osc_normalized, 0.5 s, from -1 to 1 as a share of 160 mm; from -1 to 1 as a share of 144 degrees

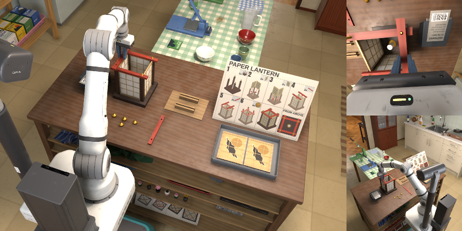R 664 155 217, 0 0 -100, 2 100 0, 17. Base. Camera -476 -407 1282, 63 16 -76, 31 -95 6

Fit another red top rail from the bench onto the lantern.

[0.000, -0.001, -0.044, 0.000, 0.000, 0.000, 1.00, 0.000, 0.000, 0.000]
